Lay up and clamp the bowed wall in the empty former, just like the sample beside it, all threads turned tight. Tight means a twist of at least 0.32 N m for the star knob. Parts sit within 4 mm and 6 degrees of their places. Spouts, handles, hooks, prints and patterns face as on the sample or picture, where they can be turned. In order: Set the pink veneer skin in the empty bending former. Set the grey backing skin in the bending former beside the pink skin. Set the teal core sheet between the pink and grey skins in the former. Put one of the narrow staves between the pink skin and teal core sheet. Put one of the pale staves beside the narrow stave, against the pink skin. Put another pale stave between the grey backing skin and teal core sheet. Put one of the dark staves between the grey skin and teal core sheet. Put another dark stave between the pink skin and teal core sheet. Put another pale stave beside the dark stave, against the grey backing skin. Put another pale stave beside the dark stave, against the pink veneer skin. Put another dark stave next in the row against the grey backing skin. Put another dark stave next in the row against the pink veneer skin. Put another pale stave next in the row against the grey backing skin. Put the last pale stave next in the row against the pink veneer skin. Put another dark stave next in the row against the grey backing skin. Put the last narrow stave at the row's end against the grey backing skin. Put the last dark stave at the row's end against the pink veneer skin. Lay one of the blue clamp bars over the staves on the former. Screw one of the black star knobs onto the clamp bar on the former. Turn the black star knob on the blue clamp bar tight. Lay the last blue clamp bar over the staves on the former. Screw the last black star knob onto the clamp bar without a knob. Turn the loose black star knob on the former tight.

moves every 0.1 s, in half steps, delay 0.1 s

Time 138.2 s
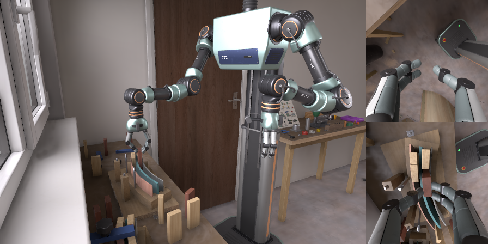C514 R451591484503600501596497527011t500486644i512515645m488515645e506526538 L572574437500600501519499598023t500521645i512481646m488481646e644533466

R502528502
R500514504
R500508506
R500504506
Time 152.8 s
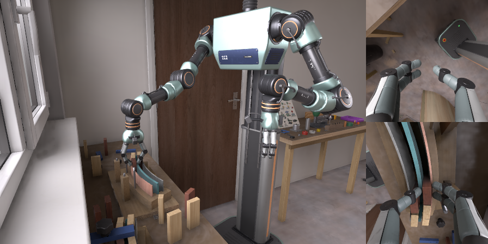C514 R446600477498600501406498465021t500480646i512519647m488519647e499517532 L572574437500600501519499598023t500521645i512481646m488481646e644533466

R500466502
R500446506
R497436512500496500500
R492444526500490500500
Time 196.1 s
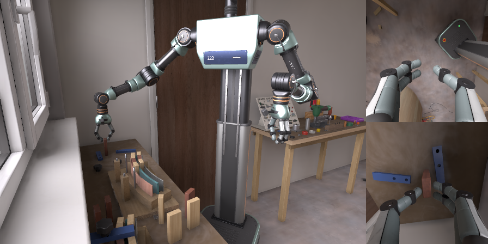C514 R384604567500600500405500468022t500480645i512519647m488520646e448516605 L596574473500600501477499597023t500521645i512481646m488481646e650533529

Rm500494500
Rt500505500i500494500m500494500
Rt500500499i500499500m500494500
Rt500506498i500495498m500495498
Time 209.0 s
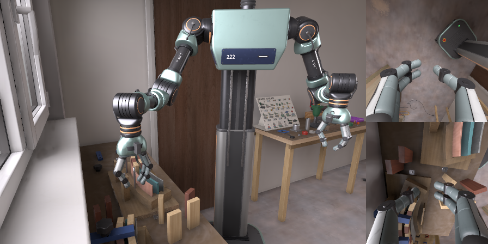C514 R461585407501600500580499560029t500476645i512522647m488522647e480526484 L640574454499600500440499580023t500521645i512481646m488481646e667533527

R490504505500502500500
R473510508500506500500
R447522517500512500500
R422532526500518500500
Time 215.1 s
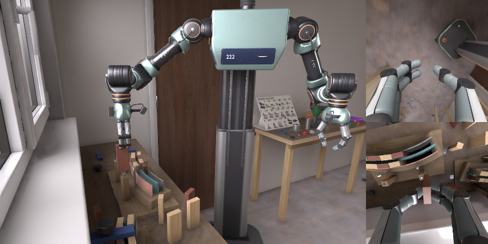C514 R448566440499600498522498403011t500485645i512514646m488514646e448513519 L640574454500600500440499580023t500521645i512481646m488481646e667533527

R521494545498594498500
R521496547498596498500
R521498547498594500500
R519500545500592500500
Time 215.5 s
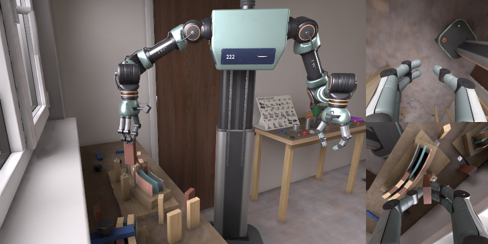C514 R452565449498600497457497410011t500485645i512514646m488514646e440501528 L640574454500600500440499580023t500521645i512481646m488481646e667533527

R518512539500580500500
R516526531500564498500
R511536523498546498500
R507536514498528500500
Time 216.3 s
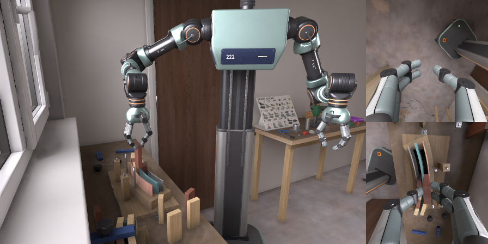C514 R456573457498600499413497450011t500485645i512514646m488514646e439497534 L640574454500600500440499580023t500521645i512481646m488481646e667533527

hold
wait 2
R502500504
R502502504502500498500
R502506504
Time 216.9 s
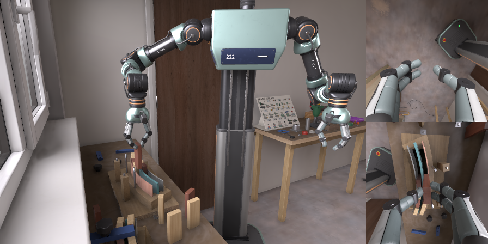C514 R455573457497600499413497450011t500485645i512514646m488514646e439498534 L640574454500600500440499580023t500521645i512481646m488481646e667533527

R500508502
R500508502
R502508502
R502510502
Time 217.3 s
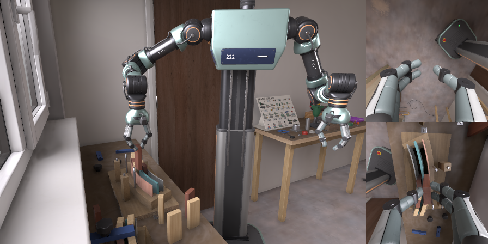C514 R455575458498600500413498450011t500485645i512514646m488514646e441501534 L640574454500600500440499580023t500521645i512481646m488481646e667533527

R502510502
R502510502
R500510502
R500510502
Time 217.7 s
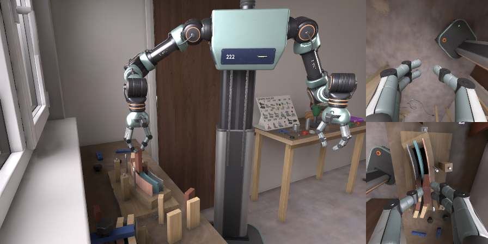C514 R455578458498600500413498450011t500485645i512514646m488514646e443504535 L640574454500600500440499580023t500521645i512481646m488481646e667533527

R502508502
R502506502
hold
hold
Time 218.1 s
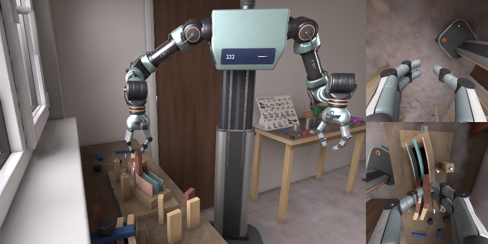C514 R455580458498600500413498450011t500485645i512514646m488514646e445507535 L640574454500600500440499580023t500521645i512481646m488481646e667533527

hold
R502506502
R502518502
R502540502
R502556502
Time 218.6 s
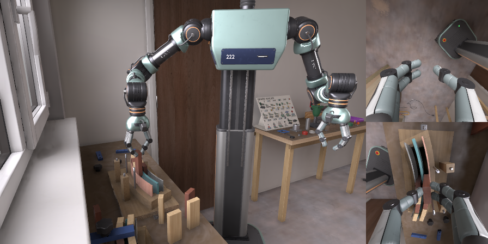C514 R455582458498600500413498450011t500485645i512514646m488514646e447509536 L640574454500600500440499580023t500521645i512481646m488481646e667533527

R502566502
R502564500
R502550498
R502530500
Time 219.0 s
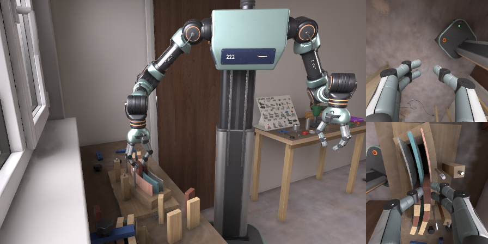C514 R455595458498600500413498450011t500485645i512514646m488514646e456521536 L640574454499600500440499580023t500521645i512481646m488481646e667533527

R502512502
hold
hold
hold
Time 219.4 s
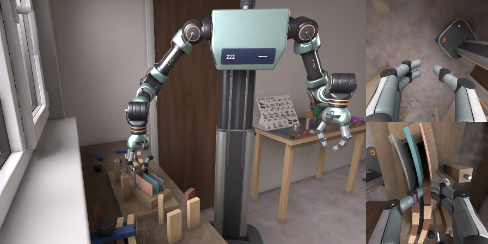C514 R456599457498600500414498450011t500485645i512514646m488514646e460523535 L640574454499600500440499580023t500521645i512481646m488481646e667533527

Rt500513495i500490497m500491497
Rt500504498i500497499m500497499
Rt500499500i500501500m500501500
Rt500498500i500502500m500502500
Rt500497500i500503500m500503500
hold
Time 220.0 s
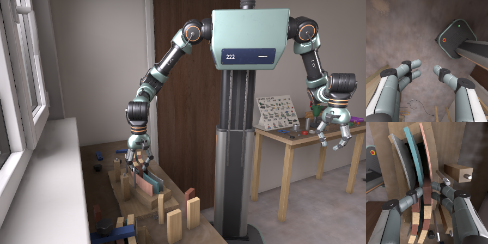C514 R456599457498600499413498450015t500484645i512516647m488515647e460523535 L640574454499600500440499580023t500521645i512481646m488481646e667533527

Rt500498500
Ri500502500m500502500
Rt500499500
hold
hold
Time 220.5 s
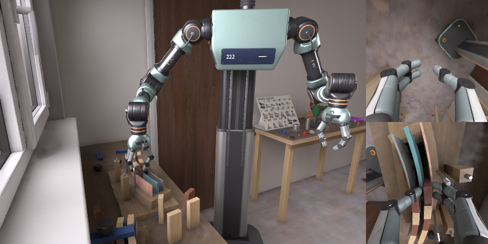C514 R456599457498600500413498450021t500481645i512519647m488519647e460524535 L640574454499600500440499580023t500521645i512481646m488481646e667533527

hold
hold
hold
R498500502
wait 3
R502480502t500496500i500504500m500504500
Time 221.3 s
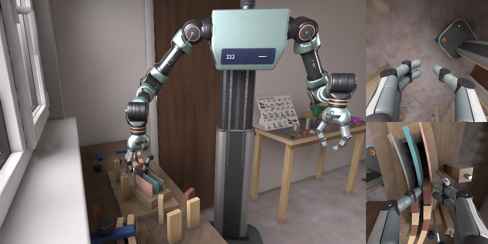C514 R455599457498600500413498450021t500480645i512519647m488519647e460524535 L640574454499600500440499580023t500521645i512481646m488481646e667533527

R502462502500498500500
R504444498500496500500
R510440493500490500500
R527450476500476500500
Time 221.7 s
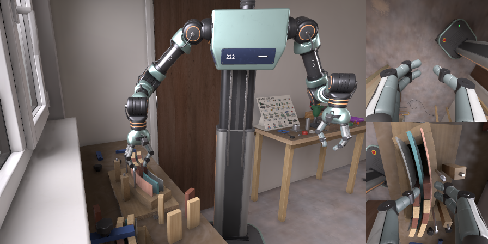C514 R456593457498600499414498449028t500477645i512522647m488522647e456520536 L640574454500600500440499580023t500521645i512481646m488481646e667533527

R544474459502460498500
R568494434502438498500
R585508417500420500500
R598516406500408500500
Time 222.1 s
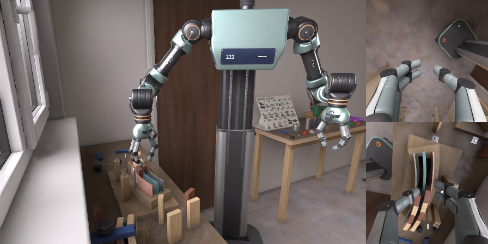C514 R464587449499600499432499427029t500477645i512523647m488523647e463527528 L640574454500600500440500580023t500521645i512481646m488481646e667533527

R606520400500400500500
R606522398502400500500
R604522400500400500500
R600520406500404500500
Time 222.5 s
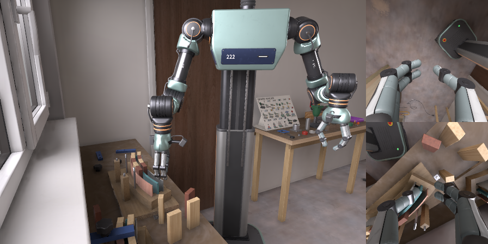C514 R484591429500600499491499400029t500477645i512523647m488523647e491539508 L640574454500600500440499580023t500521645i512481646m488481646e667533527

R589518415500412502500
R566514436500434502500
R540508460498458500500
R519502483498478500500
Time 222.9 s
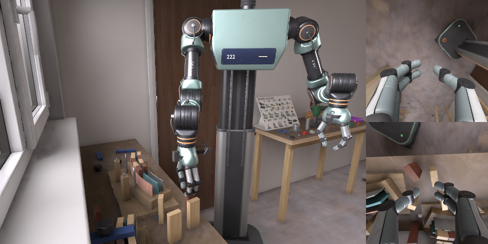C514 R503595411500600500548500413029t500477645i512523647m488523647e509537490 L641574454499600500440499580023t500521645i512481646m488481646e667533527

hold
hold
R498500502
hold
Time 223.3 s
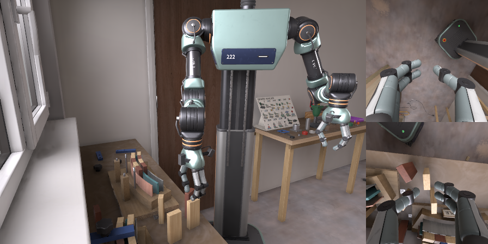C514 R505596409500600499557500418029t500477645i512523647m488523647e511536488 L640574454499600500440499580023t500521645i512481646m488481646e667533527

hold
R500504502500500498500
R500512504
R498524504
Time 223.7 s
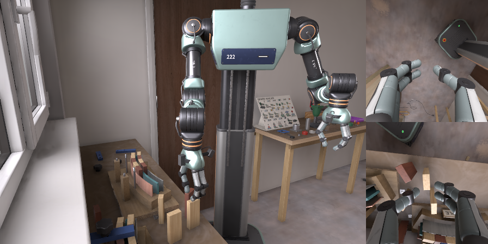C514 R505596408500600500557500418029t500477645i512523647m488523647e510536488 L641574454499600500440499580023t500521645i512481646m488481646e667533527

R498534502t500503500i500497500m500497500
R498530502t500504499i500496499m500497499
R500520502t500502500i500497500m500497500
R500508502t500505499i500495499m500496499
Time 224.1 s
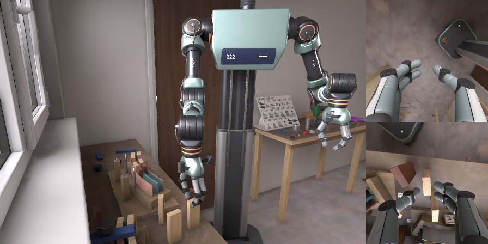C514 R505602409501600500557500418025t500479645i512521647m488521646e510535488 L640574454499600500440499580023t500521645i512481646m488481646e667533527

Rt500499500i500500501m500501500
Ri500501500m500500501
Rt500503501i500496500m500496501
Rt500503501i500495500m500496500
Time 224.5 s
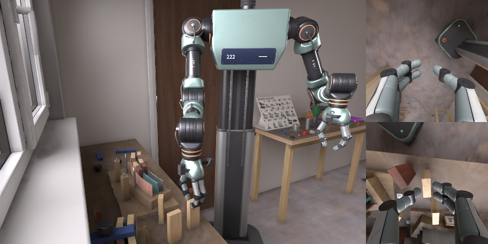C514 R505604409501600500557499418023t500479645i512519647m488520647e510535488 L640574454499600500440499580023t500521645i512481646m488481646e667533527

Rt500504501m500494500
Rt500505500i500495500m500494500
Rt500505500i500495500
Rt500503499i500497499m500497499
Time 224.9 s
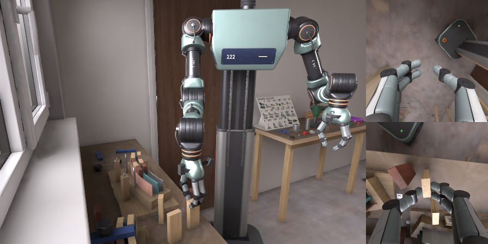C514 R505603408501600500557499418014t500483646i512514647m488514648e510535488 L641574454499600500440499580023t500521645i512481646m488481646e667533527

Rt500510496i500493497m500493497
Rt500516492i500488494m500488494
Rt500518491i500487494m500487494
Rt500518492i500486495m500486495
Ri500486495m500486495
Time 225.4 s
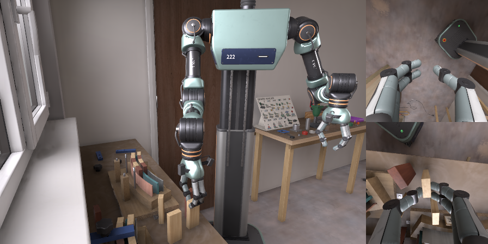C514 R505604409501600500557499418011t500485645i512513646m488514647e510535488 L640574454499600500440499580023t500521645i512481646m488481646e667533527

hold
Ri500486494m500486494
R498490502
R498474502
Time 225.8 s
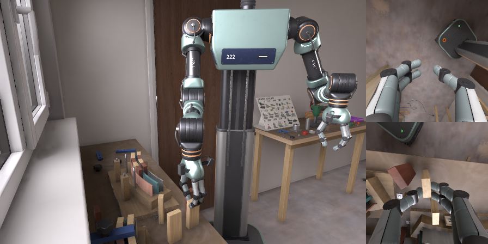C514 R505603409501600500557499418011t500485645i512513647m488514647e510535488 L640574454499600500440499580023t500521645i512481646m488481646e667533527

R496446504500498500500
R495412510500494500500
R491392514500490500500
R489394517500488500500
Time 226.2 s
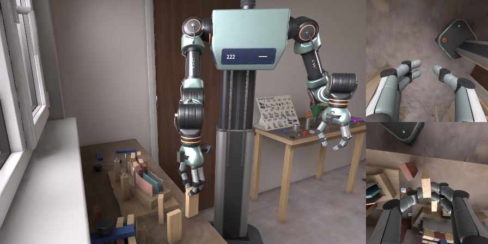C514 R505590409501600499559499419011t500485645i512513647m488514647e510536489 L640574454499600500440499580023t500521645i512481646m488481646e667533527

R481416523502482500500
R472448532502470500500
R455470551500452498500
R435482576500430498500
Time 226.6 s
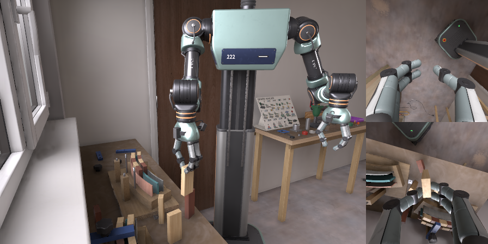C514 R500576414500600499572499430011t500485645i512513647m488514647e507537491 L641574454499600500440499580023t500521645i512481646m488481646e667533527

R420486594500414498500
R414488601500406498500
R414488601500408498500
R420490596500412500500
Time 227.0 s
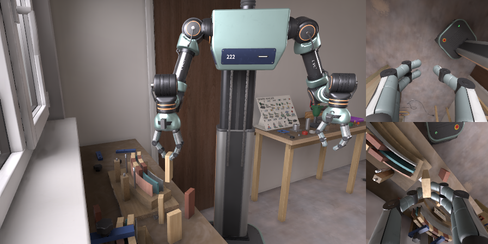C514 R484573433502600500599498484011t500485645i512513647m488514647e487538507 L640574454499600500440499580023t500521645i512481646m488481646e667533527

R427492588500416500500
R431494580502422498500
R442496571502432498500
R461504550502454498500
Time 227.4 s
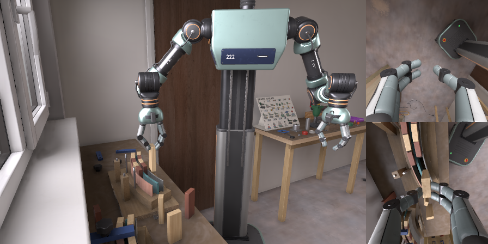C514 R469572450502600501592497540011t500485645i512513647m488513647e458524526 L640574454499600500440499580023t500521645i512481646m488481646e667533527

R478510529500474500500
R491508512500490500500
hold
R502498502
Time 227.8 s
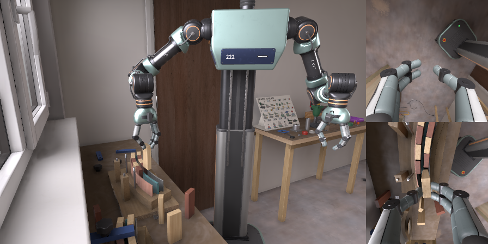C514 R465574455503600502583497555011t500485645i512513647m488513647e448512532 L640574454500600500440499580023t500521645i512481646m488481646e667533527

hold
hold
R500502506502502500500
R500504506502504498500
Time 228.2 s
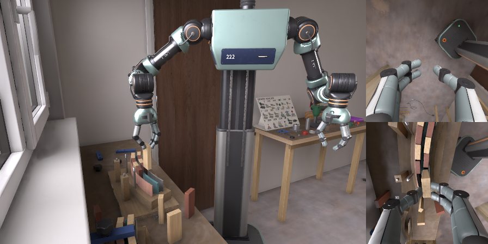C514 R465573455503600502584497555011t500485645i512513647m488513647e448512532 L640574454499600500440499580023t500521645i512481646m488481646e667533527

R502508504
R502510504
R502510502
R502510502
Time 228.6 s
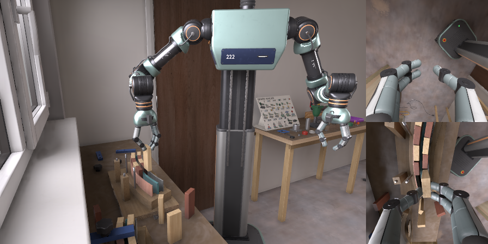C514 R465576456504600503584496553011t500485645i512513647m488513647e449513533 L640574454499600500440499580023t500521645i512481646m488481646e667533527

R502510502
R500510502
R500510502
R500510502
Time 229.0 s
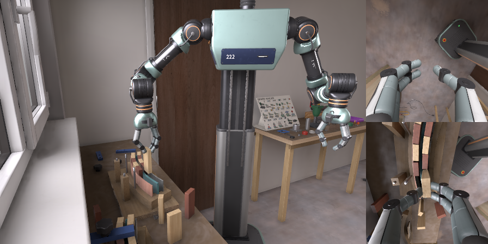C514 R465578456504600503584496553011t500485645i512513647m488513647e451515533 L640574454499600500440499580023t500521645i512481646m488481646e667533527

R502510502
R502508502
hold
hold
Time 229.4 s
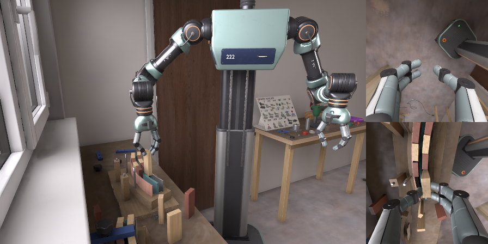C514 R465580456504600503584496553011t500485645i512513647m488513647e453517533 L640574454500600500440499580023t500521645i512481646m488481646e667533527

hold
R500506502
R500518504
R500536504
R500552504
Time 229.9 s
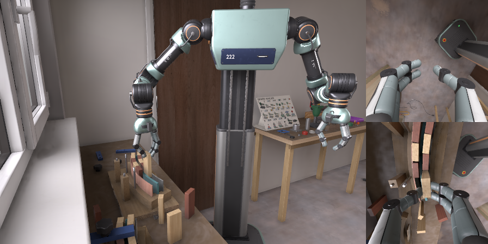C514 R464583456503600503584496553011t500485645i512513647m488513647e454518533 L640574454500600500440499580023t500521645i512481646m488481646e667533527

R500560504
R502560504
R502544502
R500528502
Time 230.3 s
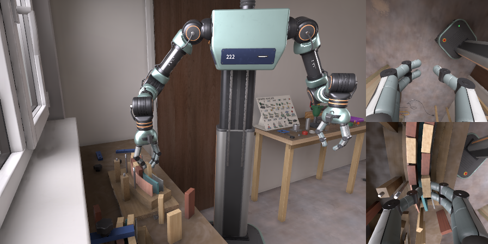C514 R464596457504600503585495553011t500485645i512513647m488513647e461525534 L640574454499600500440499580023t500521645i512481646m488481646e667533527

R498514504500502502500t500516493
R498508506
R498506506
R500506504
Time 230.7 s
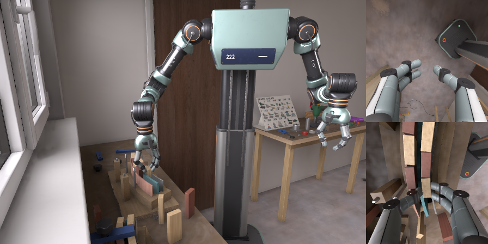C514 R464599457503600503585496553011t500485645i512513647m488513647e464527534 L640574454499600500440499580023t500521645i512481646m488481646e667533527

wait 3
Rt500512495i500489496m500489496
Rt500504499i500496499m500496499
Rt500499500i500501500m500501500
Rt500498500i500502500m500502500
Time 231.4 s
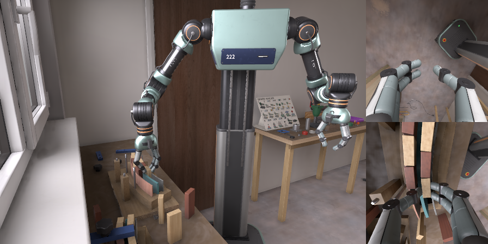C514 R464599457503600503585496553012t500484646i512513647m488514647e464528534 L640574454499600500440499580023t500521645i512481646m488481646e667533527

Rt500497500i500503500m500503500
Rt500497500i500503500m500503500
Ri500503500m500503500
Rt500499500i500503500
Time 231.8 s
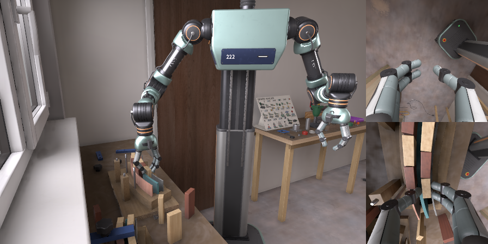C514 R464600457503600503585496553019t500481646i512517647m488517647e465528534 L640574454499600500440499580023t500521645i512481646m488481646e667533527

hold
Rm500501500
hold
hold
R500484502t500496500i500504500m500504500
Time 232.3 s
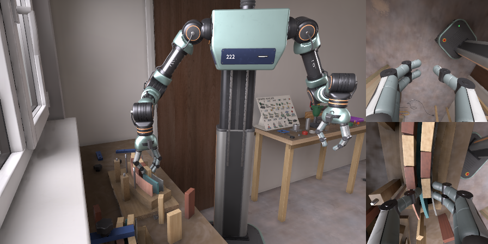C514 R464600457503600503585496553022t500480646i512519647m488519647e465528534 L640574454499600500440499580023t500521645i512481646m488481646e667533527

R502468500500502500500
R504458494500506500500
R511458483500514500500
R520470459498530500500
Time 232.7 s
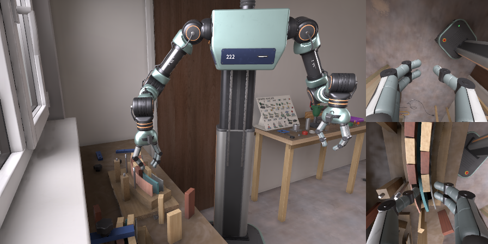C514 R464594456503600503586496550029t500476646i512523647m488522647e462526534 L640574454500600500440499580023t500521645i512481646m488481646e667533527

R532488436498548500500
R545502408500566502500
R557508389500580502500
R561508379500586502500
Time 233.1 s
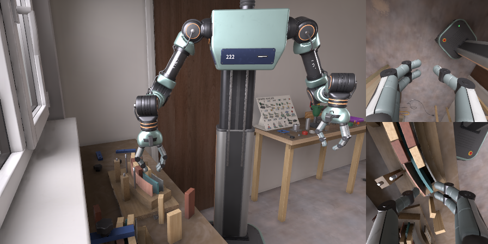C514 R472592441503600501599497515029t500476646i512523647m488523647e471533522 L640574454500600500440500580023t500521645i512481646m488481646e667533527

R561508379500588504500
R561508377500588504500
R559508379498588504500
R555508389498582502500
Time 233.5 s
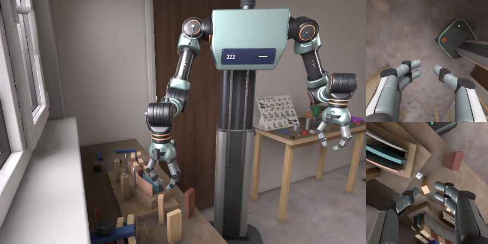C514 R484594415502600500589499455029t500476646i512523647m488523647e492537497 L640574454499600500440499580023t500521645i512481646m488481646e667533527

R550506401498574502500
R534504430500552502500
R521502457500534500500
R507502484498516500500
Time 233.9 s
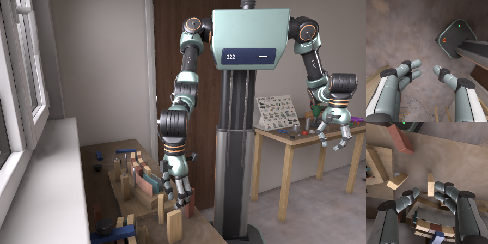C514 R493596397500600501560500420029t500476646i512523647m488523647e502528476 L641574454499600500440499580023t500521645i512481646m488481646e667533527

hold
R500498504
hold
R500500502
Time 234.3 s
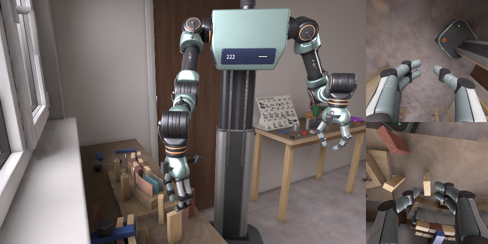C514 R494596395500600500556500417029t500476646i512523647m488523647e503527474 L640574454499600500440499580023t500521645i512481646m488481646e667533527

R500506502
R500512502
R500524502
R500532502t500501500i500499500m500499500
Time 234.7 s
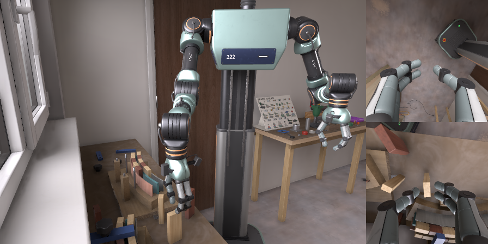C514 R494598395500600500556500417029t500476646i512523647m488523647e503526474 L640574454499600500440499580023t500521645i512481646m488481646e667533527

R500530504t500505499i500496499m500496499
R498518502t500503500i500497500m500497500
R498508502t500507498i500495498m500494498
Rt500500501i500499500m500499500
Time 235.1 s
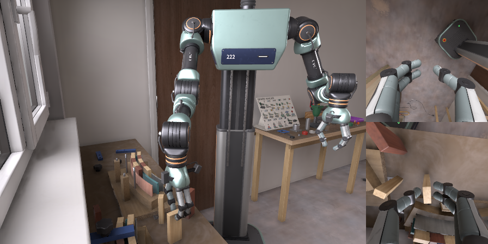C514 R494603395500600500556500417023t500480645i512520647m488520647e503525473 L640574454499600500440499580023t500521645i512481646m488481646e667533527

Rt500499500
Rt500502501i500498501m500498501
Rt500505500i500496500m500496500
Ri500495500m500495500
Rt500505500i500495500m500495500
